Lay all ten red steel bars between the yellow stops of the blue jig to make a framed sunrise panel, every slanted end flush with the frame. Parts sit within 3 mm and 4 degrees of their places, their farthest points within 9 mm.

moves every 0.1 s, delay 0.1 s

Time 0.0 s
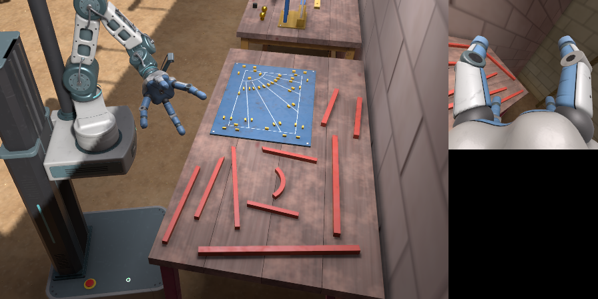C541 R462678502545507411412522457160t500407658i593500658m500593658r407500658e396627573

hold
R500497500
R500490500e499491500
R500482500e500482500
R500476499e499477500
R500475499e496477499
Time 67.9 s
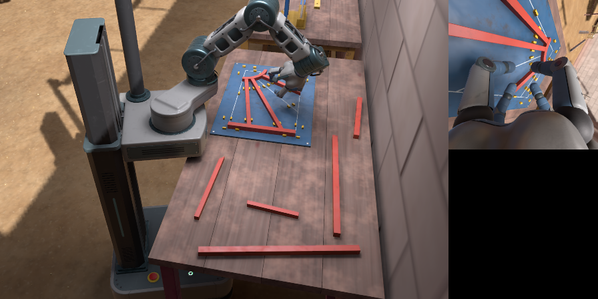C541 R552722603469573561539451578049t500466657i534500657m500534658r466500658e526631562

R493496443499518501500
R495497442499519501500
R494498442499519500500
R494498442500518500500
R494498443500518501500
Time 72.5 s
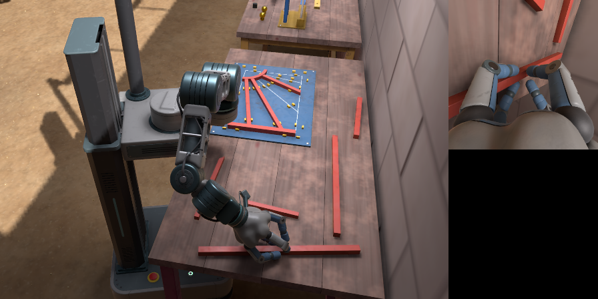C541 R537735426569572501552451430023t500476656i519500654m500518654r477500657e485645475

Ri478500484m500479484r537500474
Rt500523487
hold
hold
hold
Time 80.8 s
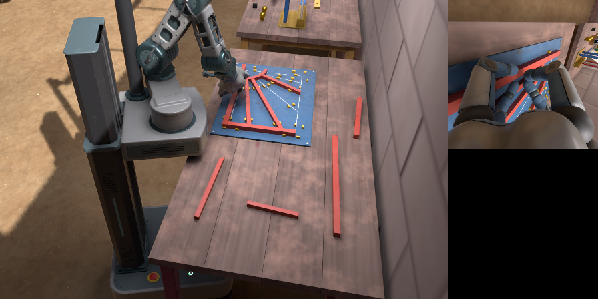C541 R509729613516572567580451533021t500473655i515500650m500512649r475500655e473618566

R518481496497500500500t500495502i515500506m500517507r493500502
R530484492494501501500i512500504m500513505
R540489489492501501500t500497501i508500503m500509503
R548492488491501501500i505500502
R552494487490501500500i503500501
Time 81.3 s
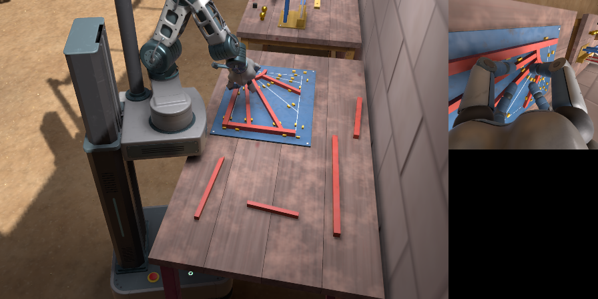C541 R521722610516577561581454536043t500468657i530500656m500530657r468500657e472615570

R554494486490502500500
R554495486490502500500m500501500
R554497486489502500500e527509505
R554498486489502500500e527513504
R553499487489501500500e531513505
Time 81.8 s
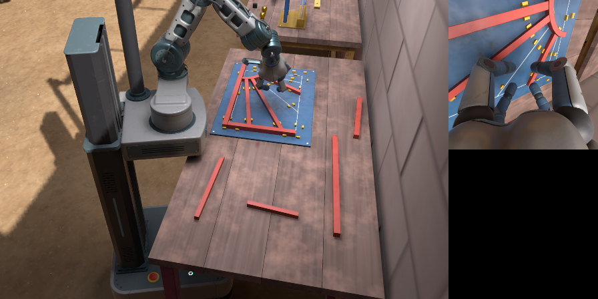C541 R551719602516588544583464543047t500467657i533500657m500533657r468500657e488619574

R554500487489501500500
R555502486490502499500
R554502486490502499500
R553503486489502499500
R554505486489502500500
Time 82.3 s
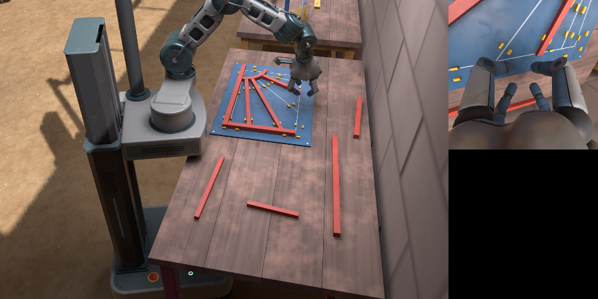C541 R577720595517595528584472547047t500467657i533500657m500533657r467500657e504624576

R553506487489502500500
R553507486490502499500
R553508487490501499500e540532505
R552510487489501499500e542533506
R547511489490501499500e540531505
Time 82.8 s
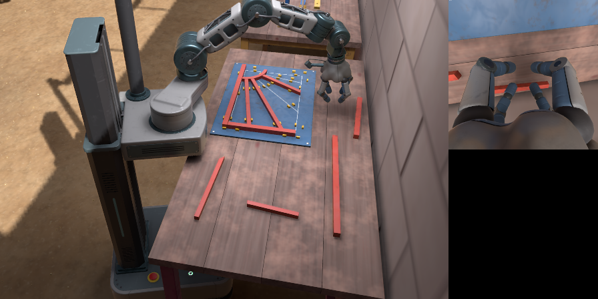C541 R607723587516598507585482549047t500467657i533500657m500533657r467500657e530641579

R540512489492501499500e535528502
R529511491494501499500e526525502
R519509495496501499500
R509505498
R503502499
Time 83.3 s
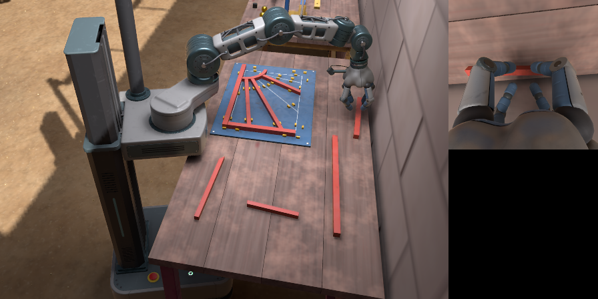C541 R624729582516599496586488549047t500467657i533500657m500533657r467500657e543651579

hold
hold
hold
hold
R500501500
hold
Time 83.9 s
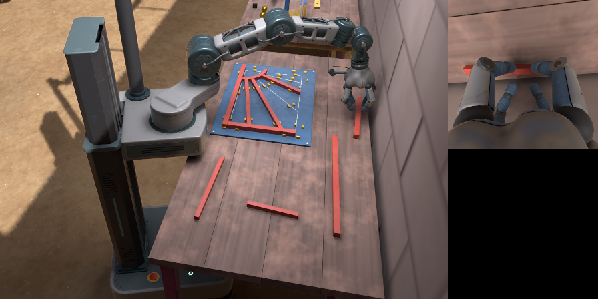C541 R624729582517598496586487549047t500467657i533500657m500533657r467500657e542651579

hold
hold
R500507499
R500514499
R500515499
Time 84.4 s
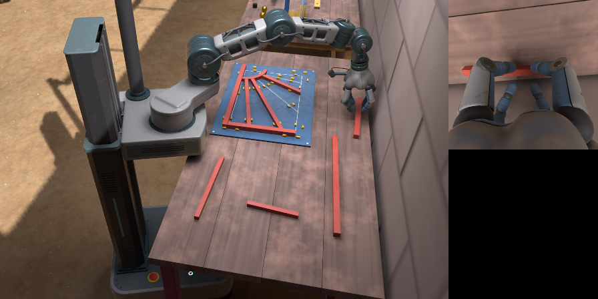C541 R624732582517598496586487549047t500467657i533500657m500533657r467500657e543653579

R500510500
R499506500
R498504501500500502500
R496501501501500504500
R495499501502500506500
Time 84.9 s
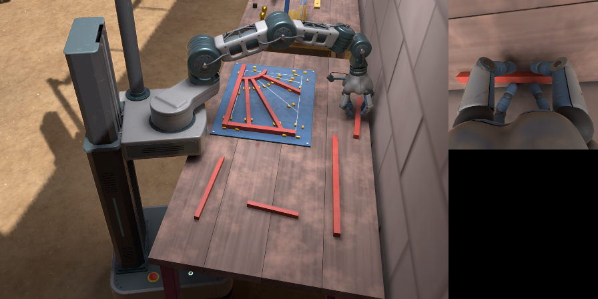C541 R623735582515599496587489549047t500467657i533500657m500533657r467500657e543654579

R493499501502500508500
R493499502502500508500
R496498501502500506500
R500497500502499505500
R505498498501500504500
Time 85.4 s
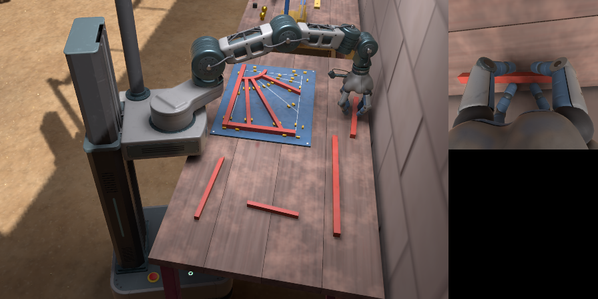C541 R620734583504600499587497549047t500467657i533500657m500533657r467500657e547656576

R507501498501500503500
R504502498
hold
R500500500
hold
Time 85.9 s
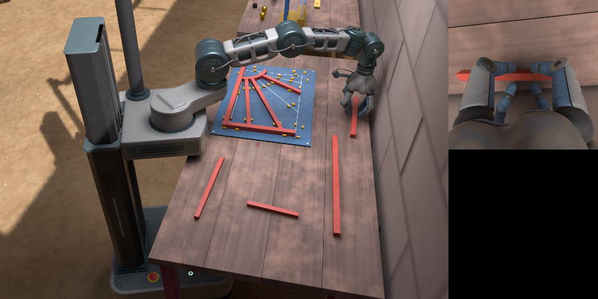C541 R622734582500600500587500549047t500467657i533500657m500533657r467500657e551659573

hold
R501502500
R502504499500499500500
R502506499
R501506500t500506500i494500500m500494500r506500500
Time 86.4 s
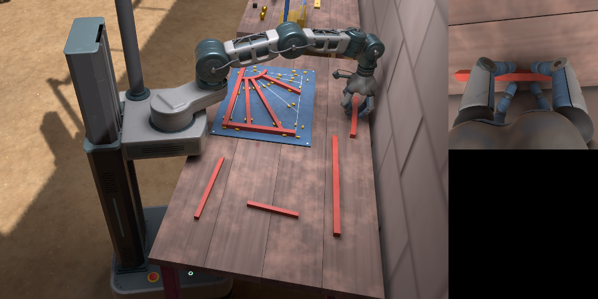C541 R623736582500600500587500550047t500467657i533500657m500533657r467500657e552660573

R501505500t500512500i488500500m500488500r512500500
Rt500502499i498500499m500498499r502500499
R500501499t500506497i490500496m500490496r510500496
Rt500508495i486500493m500486493r514500493
Rt500507498i489500496m500489496r511500496
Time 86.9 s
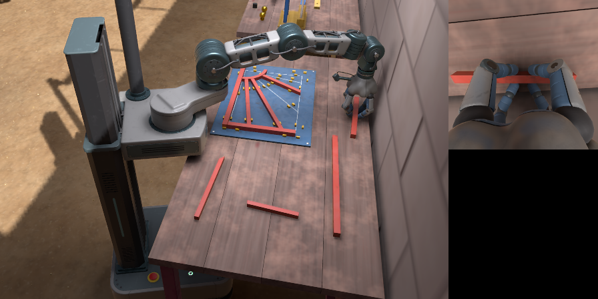C541 R623738582500600500587500550032t500475656i525500656m500525656r475500656e552661573

Rt500507498i489500496m500489496r511500496
Rt500508498i487500495m500487495r513500495
Rt500508497i486500494m500486494r514500494
hold
R500498500
R500494500
R500487500
R500480500
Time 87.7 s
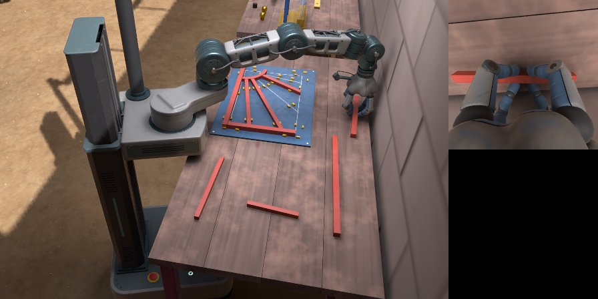C541 R623736582500600500587500550028t500476656i523500656m500523656r477500656e552661573

R497476503500502500500
R492477509500505500500t500510495i484500492m500484492r516500492
R486479517500509500500t500511495i481500491m500482491r519500491e486487514
R480483524500513500500t500513494i479500490m500480490r521500490
R475487529499516501500
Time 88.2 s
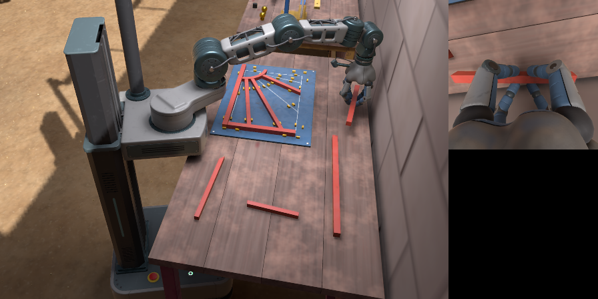C541 R619725587500600500591500541027t500477656i523500656m500523656r477500656e549654575

R471490532499518501500t500512494
R469491534500520500500
R469492535500520500500
R469493535500520500500
R470495535500520500500
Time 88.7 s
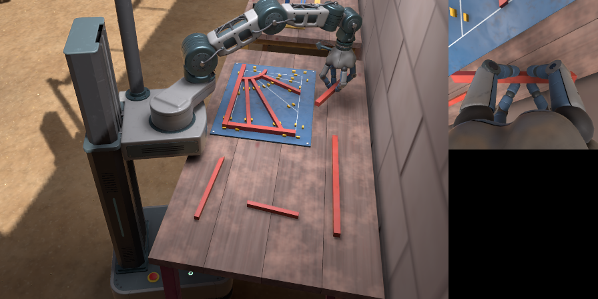C541 R602721606500600500600500505027t500477656i523500656m500523656r477500656e533644589

R469496535500520501500e476494520
R469497535500520501500e476495519
R470498535500520500500e476495519
R470499535499520500500
R470500535500520500500
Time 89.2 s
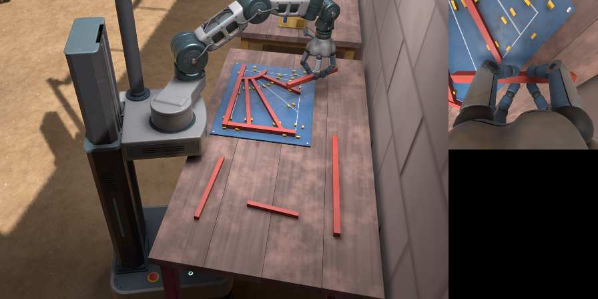C541 R586720624500600500595500469027t500477656i523500656m500523656r477500656e520641599

R470502535500519501500
R469503534500519501500
R469504535500520500500
R469505535500520500500
R469506535500520500500e480506518
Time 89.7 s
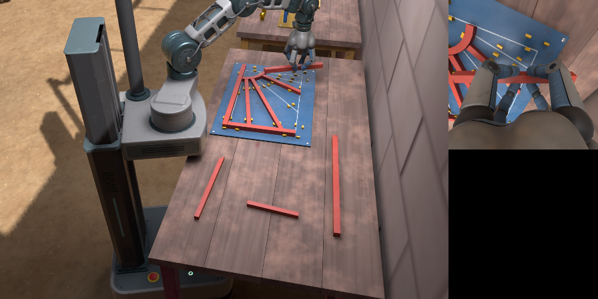C541 R572721641500600500580500440027t500477656i523500656m500523656r477500656e511640607

R472508533500519500500e483506517
R475509529500517500500e485505514
R480509522500513500500
R486509515501509500500
R491507510501505500500
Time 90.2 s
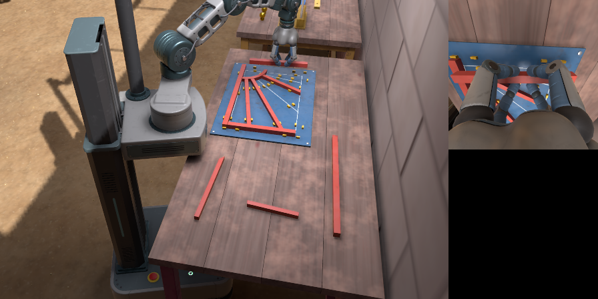C541 R559726656500600499559499419027t500477656i523500656m500523656r477500656e503642615

hold
hold
R500499500500500500500
hold
hold
R500504500
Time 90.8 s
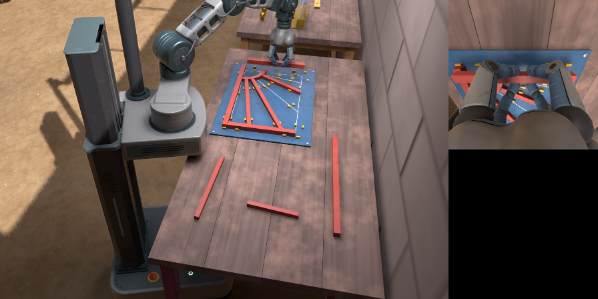C541 R557728658500600500556500417027t500477656i523500656m500523656r477500656e502643616

R499510500500500501500
R498512500
R498511499
R498508499
R498507498
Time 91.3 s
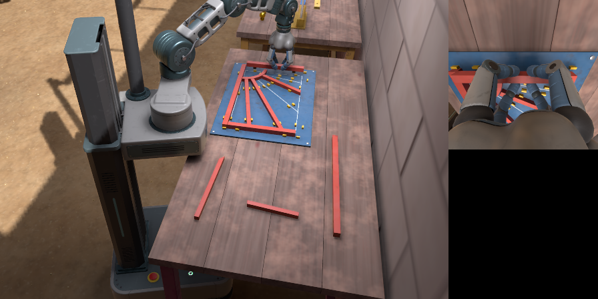C541 R557733658499600500556500417027t500477656i523500656m500523656r477500656e503645616

R498506498
R499505499
R500504500
R500503500
hold
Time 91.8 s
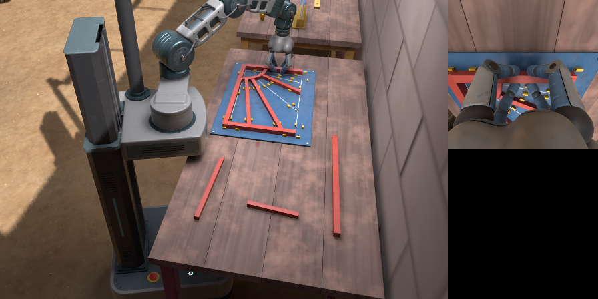C541 R556736657499600500556500417027t500477656i523500656m500523656r477500656e503646617

hold
Rt500509496i484500492m500485493r516500492
Rt500503499i495500498m500495498r505500498
Rt500499500i501500500m500501500r499500500
Rt500497500i503500500m500503500r497500500
Rt500496500i504500500m500504500r496500500
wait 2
Ri502500500r498500500
Rt500498501i503500501m500502501r497500501
R500499500t500497501m500503501
R500498500i503500501m500503501r497500501
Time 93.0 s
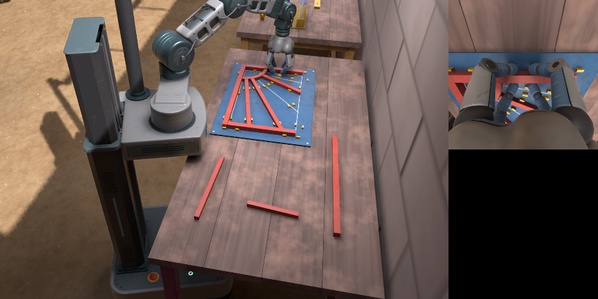C541 R556736657499600500556500417038t500471656i529500657m500528656r471500657e503646617

R500496500
R500494500
R500488500t500499500m500501500
R501483498500501500500
R504479492499503499500
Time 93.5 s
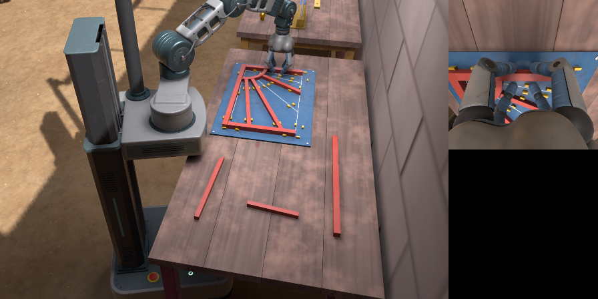C541 R556733657499600500556500417043t500469657i531500657m500531657r469500657e502644616

R508480484498506499500
R512484474496510498500
R514489464495513497500e498494492
R514491457494515496500
R512492452493517496500
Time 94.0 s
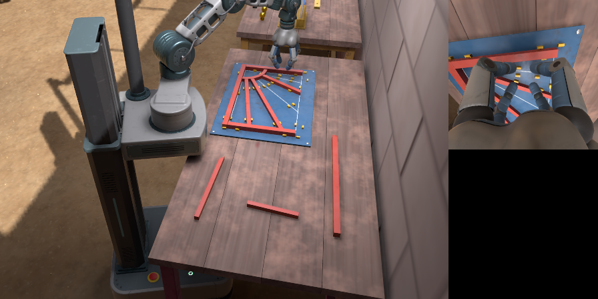C541 R562724645503600494542494410044t500468657i531500657m500531657r469500657e501639611

R509494448492518496500
R505495445492518496500
R500495445493517496500
R496496445493517496500
R492497445493516496500e489492486
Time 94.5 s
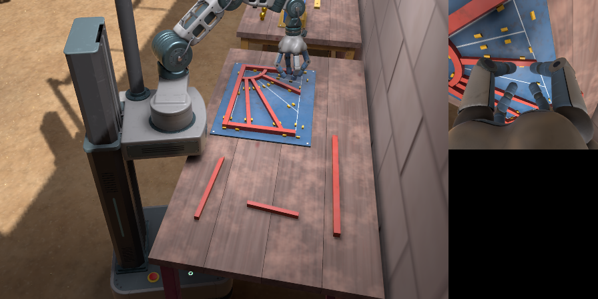C541 R565720617506598481511481403044t500468657i531500657m500531657r469500657e498632604

R489498446493516496500
R486498446493515496500
R484499446493515496500
R481500448494514497500
R479500449494514497500
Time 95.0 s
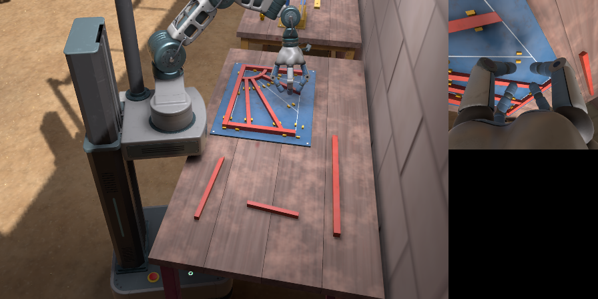C541 R559720591506595470485471405044t500468657i531500657m500531657r469500657e493628597

R478500449494513497500
R477500450494513497500
R475501451495513498500
R474501452495512498500e488496484
R472501452495512497500e485497483
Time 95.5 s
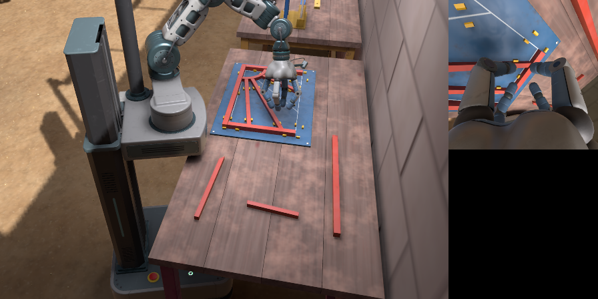C541 R546720562502592460460464416044t500468657i531500657m500531657r469500657e485623587

R471502453495511497500
R470502453495511498500
R470503454496511498500
R469502455496511498500
R468502455496510498500
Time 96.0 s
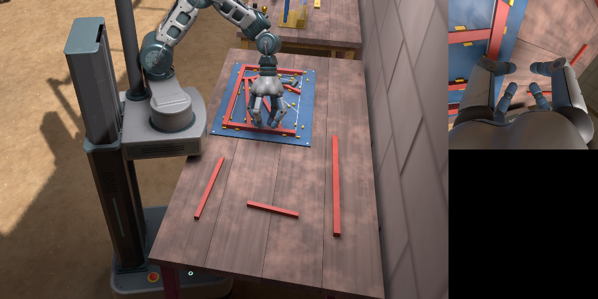C541 R530721537497588453442460429044t500468657i531500657m500531657r469500657e479620578

R468503455496510498500
R468503456496510498500
R467503456496509498500e497493486
R466503457496509498500e503491488
R465504457496509498500e507490488
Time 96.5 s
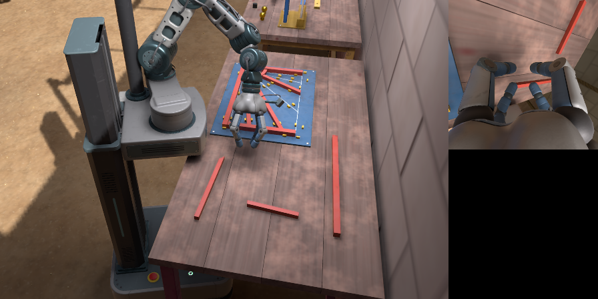C541 R513722514492585448429459443044t500468657i531500657m500531657r469500657e476616570

R465504458496509498500e507494485
R464503458496509498500e507496483
R465504459496509498500
R469505464497508498500
R473506470498506499500
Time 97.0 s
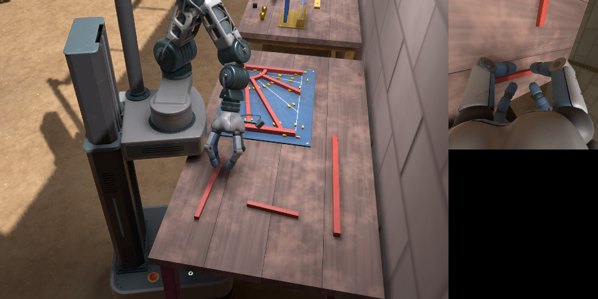C541 R495725492486582444419458458044t500468657i531500657m500531657r469500657e479615561

R479506478498504499500e506502484
R487506485498503499500
R494504493
R498501498
hold
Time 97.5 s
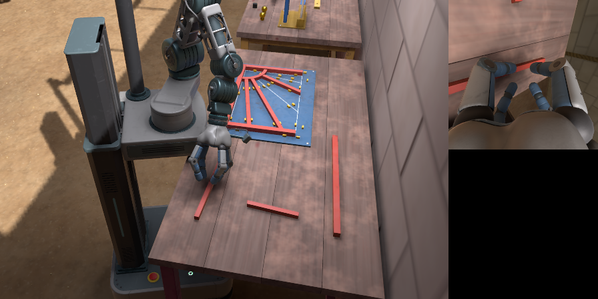C541 R487727483484581443416459464044t500468657i531500657m500531657r469500657e481615556

R501500500
hold
R500503500
R500510500
R500515500
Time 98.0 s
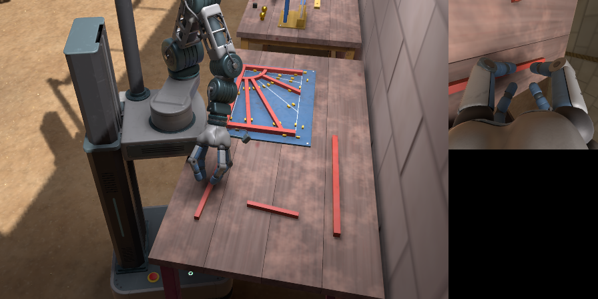C541 R487727483485581443416459464044t500468657i531500657m500531657r469500657e481616555

R500516500e514506487
R500514500t500501500i497500499m500497499r504500499
R501511500t500507498i488500496m500488496r513500496
R500507500t500509500i490500500m500490500r510500500
R500504500t500510501i490500501m500491501r509500501
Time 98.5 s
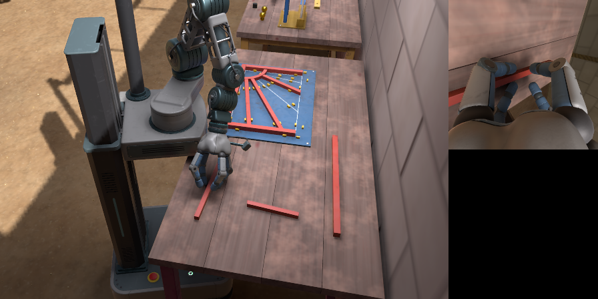C541 R487735483484581443417458464039t500470657i528500656m500528656r472500657e487619550

R500503500i497500502m500497502r497500502
Rt500501498i496500497m500496497r506500496
Rt500507494i486500491m500486491r517500490
Rt500511492i481500487m500481487r524500486
Rt500506496i492500495m500492495r513500494
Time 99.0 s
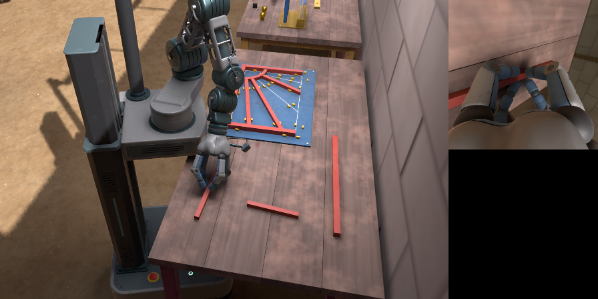C541 R487736483485581443416459464017t500478655i514500652m500514652r481500655e488620549

Rt500506498i500500501m500500501r509500497
hold
hold
R500496500
R500491500
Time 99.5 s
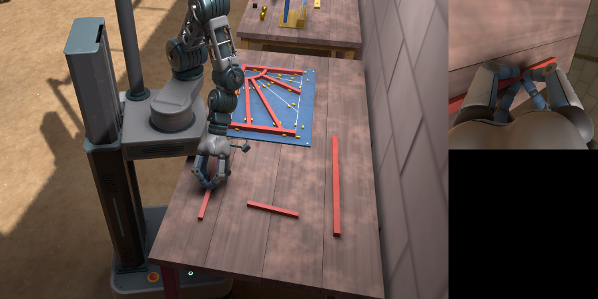C541 R487736483485581443416459464015t500478656i512500652m500512652r481500656e487619549

R500484500
R501479501
R505479504500497501500t500509496i495500497m500495497r513499493
R510481508500494501500t500511495i492500495m500492496r516499491
R517486514500489500500t500513494i489500494m500490494r519499489
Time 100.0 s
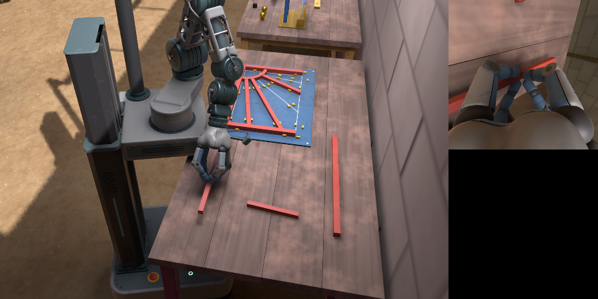C541 R488727484486581443418458462014t500478656i511500652m500511651r481500656e482614557

R523491519500486500500t500515493i488500493m500488493r522499488
R526495522500483500500t500517491i486500491m500486491r524499486
R528496523501482500500t500518491i485500490m500485490r525499485
R527497524501481500500r525499485
R527497524500481500500t500517491r525499485
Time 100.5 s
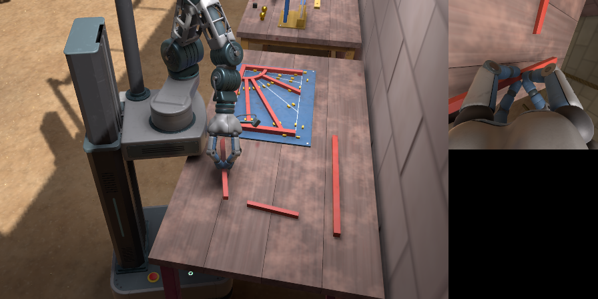C541 R501723495502581441432458440012t500479655i509500651m500509651r482500655e476612566

R527497525500481500500
R526497524500481500500r525499485e484499509
R525497524501480500500r525499485
R524497523501481499500r525499485
R524497523500481499500r525498485
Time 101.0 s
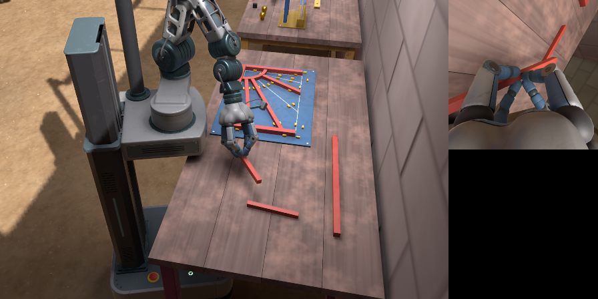C541 R514722506520581445454458422012t500479655i509500651m500509651r483500655e471611570

R523498523500481500500r525498485
R521497523500481500500r525498485
R521498523500481500500r525498485
R521498523500481500500r525498485
R520498523501481500500r525498485
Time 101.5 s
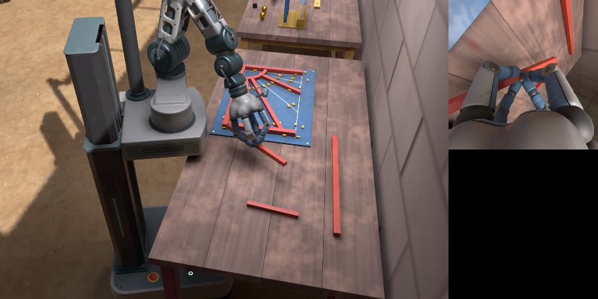C541 R526721519537581454483458411012t500479655i509500651m500509651r483500655e466611572

R519498522501480500500r524498485
R519498522500480499500r524498485
R518498521500481499500r524498485
R517498522501481500500r525498485
R516498522501481500500r525497485
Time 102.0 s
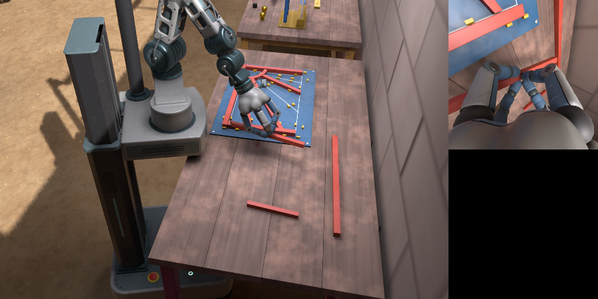C541 R538720532552581472517458411012t500479655i509500651m500509651r483500655e464611571

R516498522500481500500r524497485
R515499522500481500500r524497485
R514499521500481500500r524497485
R513499520501481500500r524497485
R512499521501481500500r524497485
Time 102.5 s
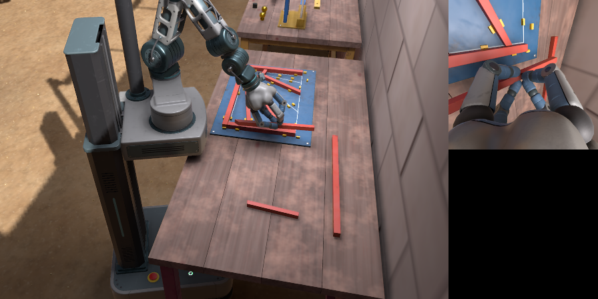C541 R545720543558581489544458421012t500479655i509500651m500509651r483500655e465612569

R511499519500483500500t501517491r524497485e512501497
R509500516500486500500t501517491r524497485e514500499
R508500511500489500500t501517491r524497485e511500498
R504500507501492500500t501517491r524497485e507501498
R501499504t501517491r524496485
